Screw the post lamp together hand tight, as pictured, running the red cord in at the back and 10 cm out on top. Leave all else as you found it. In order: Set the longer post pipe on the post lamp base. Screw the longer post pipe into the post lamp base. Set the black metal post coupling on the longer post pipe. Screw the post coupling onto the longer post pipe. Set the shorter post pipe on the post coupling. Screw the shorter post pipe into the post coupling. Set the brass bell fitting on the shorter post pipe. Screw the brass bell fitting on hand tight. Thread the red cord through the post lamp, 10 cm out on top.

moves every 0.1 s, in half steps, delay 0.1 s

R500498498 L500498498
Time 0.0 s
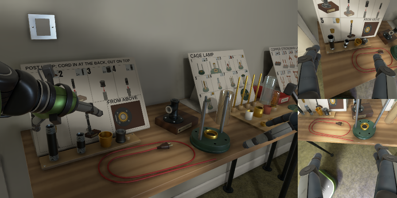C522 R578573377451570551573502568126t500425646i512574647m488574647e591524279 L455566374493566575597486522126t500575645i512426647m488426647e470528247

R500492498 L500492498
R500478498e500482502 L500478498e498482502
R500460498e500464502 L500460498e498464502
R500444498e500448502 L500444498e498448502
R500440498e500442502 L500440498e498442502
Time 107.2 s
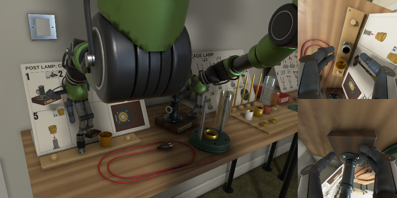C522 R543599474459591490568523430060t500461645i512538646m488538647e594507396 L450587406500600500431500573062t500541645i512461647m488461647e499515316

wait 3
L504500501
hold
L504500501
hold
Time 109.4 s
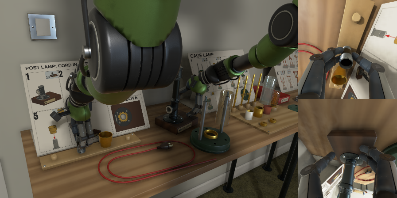C522 R543599474459591490568524430060t500461645i512538647m488538647e594507396 L451603406500600500432500574016t500517645i512482646m488483646e497514321

hold
Lt500490496i500509497m500508498
hold
Lt500491497
Li500508497m500507498
hold
Lt500492497
L502498500i500508498
L502478500
Ri500522500 L502454500t500491497
L507420505500498500500
L519398512500496500500
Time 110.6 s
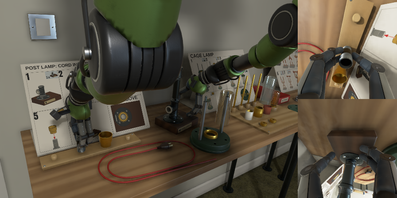C522 R543599474459591490568523430060t500461645i512538647m488538647e594507396 L451601406500600500432500574017t500517645i512482646m488483646e498514320

L545390529500488500500
L572396548500480500500
L591402564500474500500
L601408573500472500500t500492497m500506498
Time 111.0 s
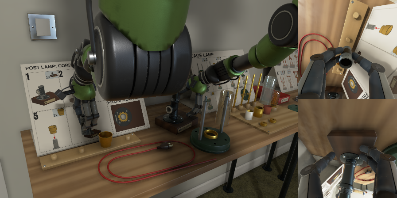C522 R543599474459591490568523430060t500461645i512538646m488538647e594507396 L457585409500600500429500570017t500517645i512482646m488483646e500515318

L606410576500470500500
L608410575500470500500t500493498i500507498
L610410575500470500500
L608410575500470500500
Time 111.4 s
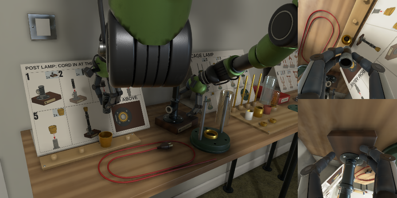C522 R543599474459591490568523430060t500461645i512538646m488538647e594507396 L472571421500600500419500558017t500517645i512482647m488483646e502513325

L608412575500470500500
L608412575500470498500
L608412575500470498500
L608410573500470498500
